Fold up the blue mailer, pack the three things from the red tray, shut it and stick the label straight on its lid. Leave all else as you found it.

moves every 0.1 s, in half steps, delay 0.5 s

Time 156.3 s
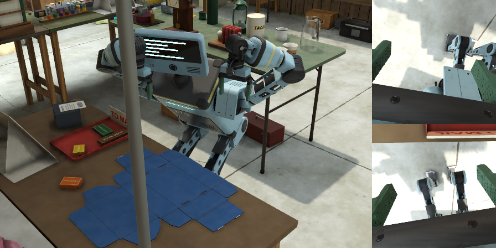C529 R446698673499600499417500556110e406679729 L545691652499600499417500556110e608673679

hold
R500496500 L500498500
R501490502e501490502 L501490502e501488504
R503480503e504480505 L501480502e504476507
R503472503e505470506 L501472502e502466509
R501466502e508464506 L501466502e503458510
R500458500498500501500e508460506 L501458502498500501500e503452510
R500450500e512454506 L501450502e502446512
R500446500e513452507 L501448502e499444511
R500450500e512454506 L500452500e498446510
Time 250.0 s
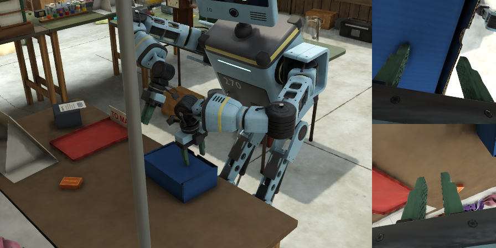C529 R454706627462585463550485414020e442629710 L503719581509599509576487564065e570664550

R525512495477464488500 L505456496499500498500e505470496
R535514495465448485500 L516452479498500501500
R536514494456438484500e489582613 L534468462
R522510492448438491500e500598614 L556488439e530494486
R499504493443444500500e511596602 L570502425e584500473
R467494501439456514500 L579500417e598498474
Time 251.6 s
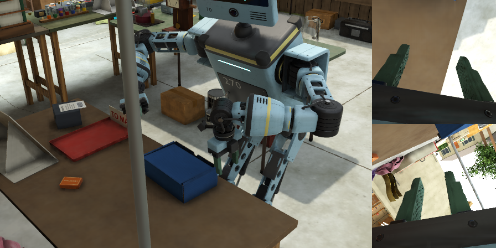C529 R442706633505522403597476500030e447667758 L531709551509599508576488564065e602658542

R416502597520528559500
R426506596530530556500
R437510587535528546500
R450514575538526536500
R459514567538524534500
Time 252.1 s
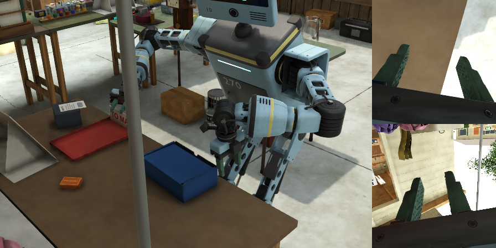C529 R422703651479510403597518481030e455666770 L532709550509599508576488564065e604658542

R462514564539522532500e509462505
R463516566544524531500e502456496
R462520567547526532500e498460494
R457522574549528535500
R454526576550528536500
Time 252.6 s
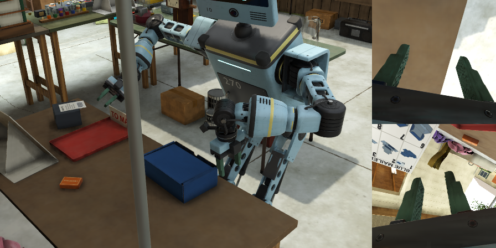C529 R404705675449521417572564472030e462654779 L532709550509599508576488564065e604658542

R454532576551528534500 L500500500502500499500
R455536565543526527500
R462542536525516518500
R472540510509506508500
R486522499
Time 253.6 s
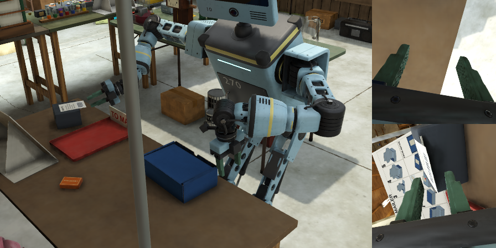C529 R383720705411527464526596510030e460654776 L532709550510599509576487564065e603658542

R460500486
R466500487
R478500492
hold
R500498500
R502500499501500502470
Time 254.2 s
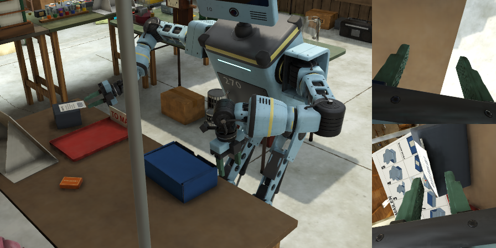C529 R378721703411527464526596510030e459660775 L532709550510599509576487564065e603658542

R500500500
hold
hold
hold
R503508500500498497500
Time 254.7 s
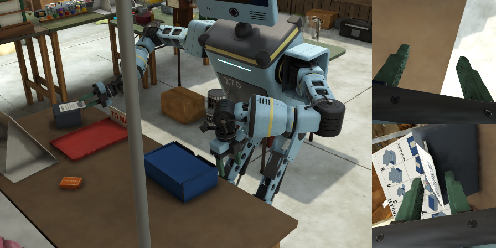C529 R374720701411527464526596510030e459662775 L532709550510599509576487564065e603658542

R503504500
R503488500
R507470502
R517454505 L500500500
R523446509
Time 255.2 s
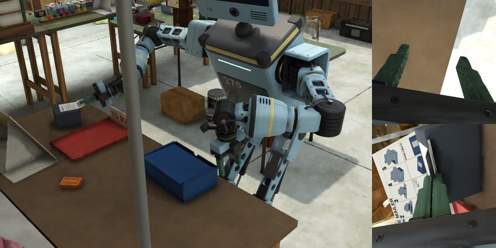C529 R374719701410526464524597510000e459662775 L532709550510599509576487564065e603658542

R527438511
R526436510
R518458506
hold
R498500501
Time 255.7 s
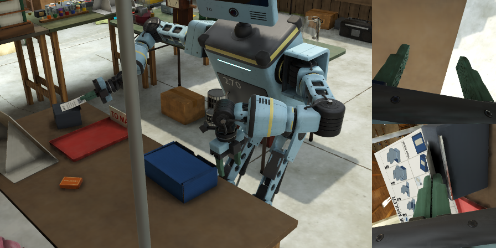C529 R376714702411527464525596510000e460656776 L532709550510599509576487564065e603658542

hold
hold
hold
B499502497
B494508488
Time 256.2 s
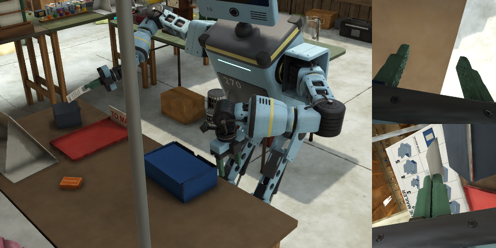C529 R381702704411528464526596510000e463641777 L532709550510599509576487564065e603658542

B487517477
B481524466
B477529459
B476531457
B478529459
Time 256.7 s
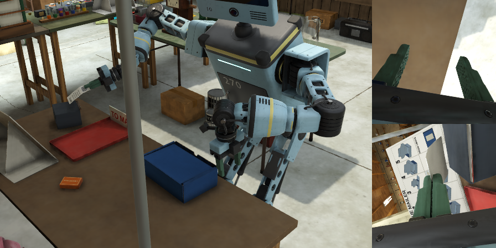C529 R381702705411528464526596510000e464641777 L532709550510599509576487564065e603658542

B481525465
B486518474
B493509486
hold
hold
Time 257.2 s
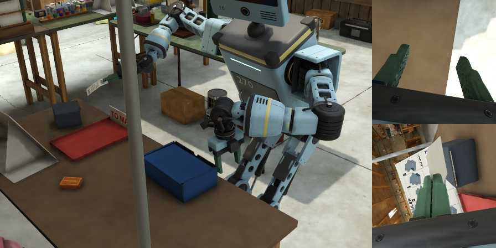C529 R402702726407527475527596507000e493641788 L532709553511599507583487554065e601658536

hold
hold
hold
hold
hold
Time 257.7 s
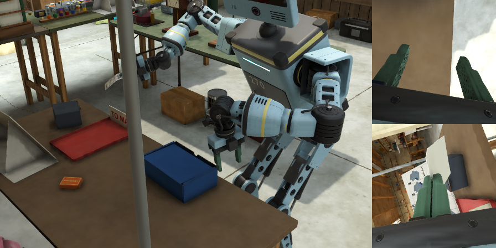C529 R416702738405527483527596505000e511641792 L531709555511599506587487547065e599658533

hold
hold
R514498473498500501500 L462492498499518506460
R529496440495498504500 L418482495496540511460
R545496406492496506500 L391470493497554515460
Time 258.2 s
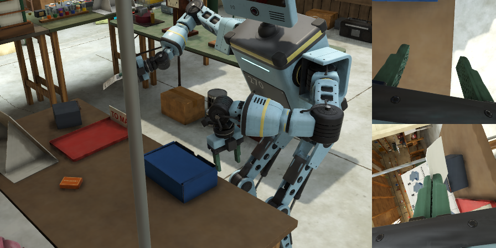C529 R416702738405527483527596505000e511641792 L531709555511599506587487547065e599658533

R555494388492496509500 L384460491500562516460
R562490377492496509500 L396460487500556513468e425478535
R562490377489496509500 L415470484499542511500e443478531
R552490396491496508500 L453484490498524507500
R544492415494496508500e480598460 L485494494
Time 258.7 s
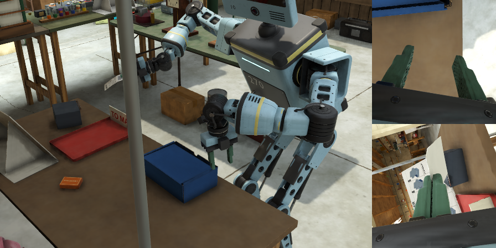C529 R420701729405525482525597503000e509647792 L520706554507600503595492529040e588657536

R539494424495496507500e471564454
R538494423494496505500e457540445
R541492417494496502500e448528434
R543494413495494504500e445524426
R550494403494492502500e441520409
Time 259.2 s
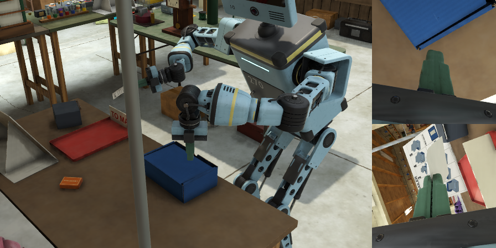C529 R435699701404517477519598496000e504673787 L499699551499600502600501492000e576653542

R559492385496490501500e436518387
R564490376499484498500e439504377
R565494374502480493500e446492377 L500502500
R563496374505480496500e458488372
R561502373505482503500e472494365
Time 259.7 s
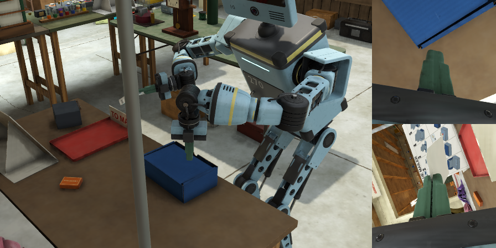C529 R447697676405511472514599491000e489686765 L499699551499600501600502491000e576653542

R558508372503484510500e487500361
R556512372504486515500e501502362
R556512372505488516500e515502364
R556510372504488515500e527498372
R560510374505486509500e532490381
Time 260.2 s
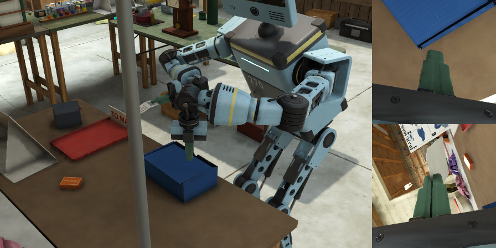C529 R463695646410513459517598494000e478686737 L499699551499600501600502491000e576653542

R561506378507484502500e531462387
R556508395506484495500e529440399
R547512412505484491500e529434415
R531530443505488493500e524454441
R514546476503494495500e517482468
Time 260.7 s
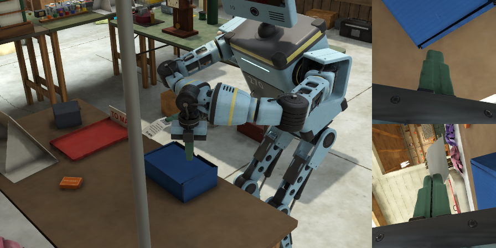C529 R481698607415503447503600500000e482685693 L499699551498600501600502491000e576653542

R503538495e510498487
R500516500
R500502500500500500500
hold
hold
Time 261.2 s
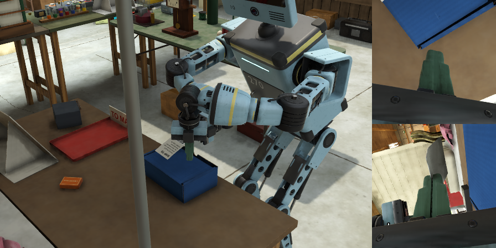C529 R493701584422507438505600505000e488673675 L499699551499600502600502491000e576653542

R500502500
R500504497498498501500
R502506496497498503500 L484506518
R503506497498498504500 L463516543
R502512499 L453522559
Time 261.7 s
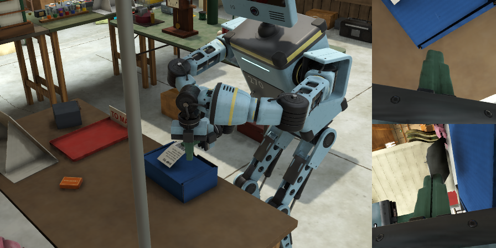C529 R493706584422509437507600505000e489673673 L499699551498600502600502491000e576653542

R500518500 L450522562
R504524502500500497500 L452522558
R508526506503500495500 L456526554
R508528506505500493500 L464534542
R507530505505500493500 L476540527e479512522
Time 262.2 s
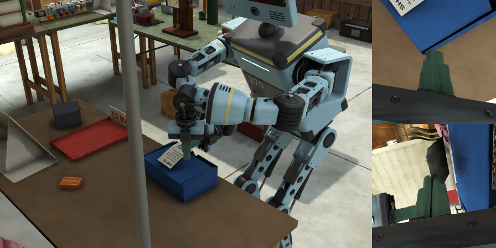C529 R494707583423506436505600504000e490674672 L495701556499600502600502491000e572654545

R504524502505500496500 L487546513
L494548502
R500500500 L497548500501500502500
R500500500500500500514 L497542500
R500500500500500500509 L499526498
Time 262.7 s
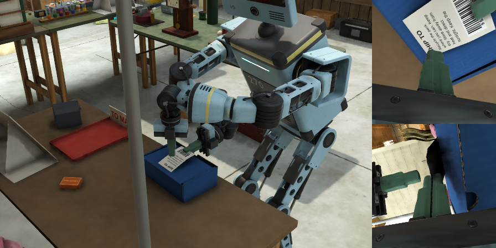C529 R495714584423510436507600506000e491677672 L483708570499600502600501492000e559658555

R500500500 L500516497
hold
hold
R513498513
R531492529
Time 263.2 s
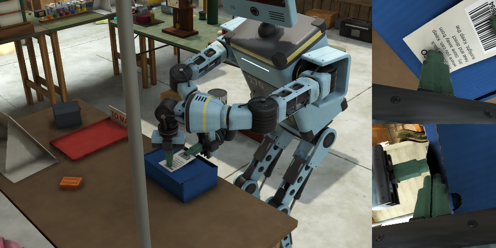C529 R495717584424512437509599508004e491679673 L481720572498600502600502492000e557663557

R540482550
R537472565500500500512
R525460572 L509500505
R511448574 L519480513
R493434570 L529476523
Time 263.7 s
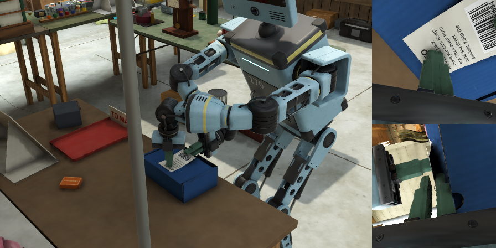C529 R496716585424512437509599508008e491678673 L481720572498600502600502492000e558663557

R481424565e461438544 L538488531
R481444544e474448531 L530516524
R490474519e490474513 L513534510
Re498492501 L503532503
hold
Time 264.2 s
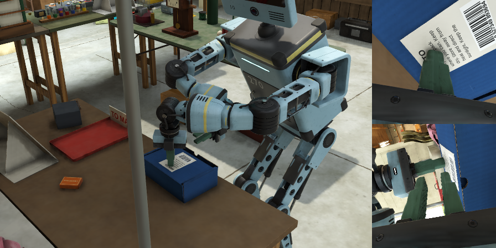C529 R504707602424513436509599508020e486675678 L483718573498600502600502492000e559663556

L508500506
L518480516
L529476523e514484486
L536490528e516490485
L529518523
